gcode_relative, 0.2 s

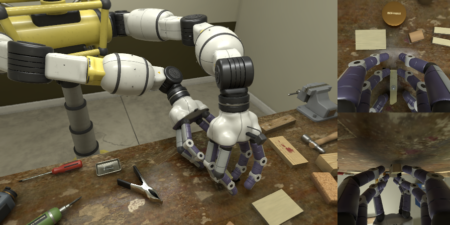R 921 230 956, 86 -5 -50, 6 100 0, 56, tips 29 -40 234, 29 41 235, -29 40 235, -29 -41 235. L 1039 208 964, 33 -8 -94, -23 -97 0, 30, tips 29 28 234, 29 -28 234, -29 -23 234, -29 23 234. Camera 1258 -235 1534, -64 50 -58, 59 81 4

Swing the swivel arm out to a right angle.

T1 G91 G1 X-2.3 Y-6.4 Z0.0 A0.0 B0.0 C0.0 S56.5
T2 G91 G1 X0.0 Y0.0 Z0.0 A0.0 B0.0 C0.0 S30.9
